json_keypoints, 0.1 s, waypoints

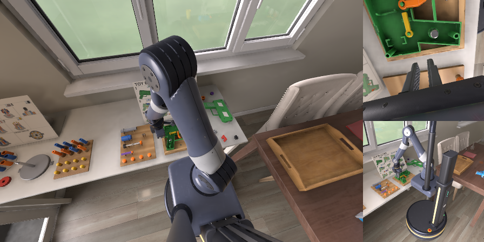R 356 187 832, 1 0 -100, -99 -12 -1, 18. Base. Head -13 58. Camera 7 138 1519, 52 -12 -85, -23 -97 0
{"arm": {"points": [355.0, 187.6, 951.9, 375.1, 189.3, 832.1, 337.6, 184.8, 831.7]}, "base": [0.0, 0.0, 0.000], "head": [-0.228, 1.012]}

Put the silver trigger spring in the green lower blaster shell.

{"arm": {"points": [394.9, 257.9, 947.0, 415.2, 259.3, 827.3, 377.5, 257.6, 826.8]}, "base": [0.2, -0.4, 0.000], "head": [-0.228, 1.008]}
